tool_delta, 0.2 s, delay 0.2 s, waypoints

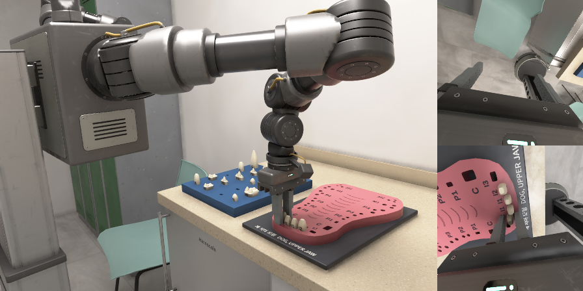R 132 352 742, 1 100 0, -80 0 -60, 20. L -360 132 1416, 0 100 0, 65 0 -76, 110. Base. Camera 400, -1 23 97, 100 5 0

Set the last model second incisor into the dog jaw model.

R500501495500499500502 L500500500 B500500501
